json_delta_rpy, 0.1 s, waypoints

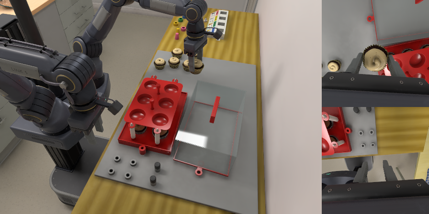R 381 -327 263, 0 0 -100, 0 -100 0, 36. L 599 141 222, 12 -4 -99, -31 -95 0, 59. Base. Camera 665 -670 800, -18 67 -72, 97 26 0

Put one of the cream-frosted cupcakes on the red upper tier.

{"right": {"position": {"x": -0.7, "y": -0.2, "z": -0.2}}, "left": {"position": {"x": -24.7, "y": -70.3, "z": -9.8}, "rotation": {"roll": 0.0, "pitch": 0.6, "yaw": -6.3}, "grip": 0.53}, "base": {"forward": 0.2, "left": 0.2, "turn_left": 0.0}}
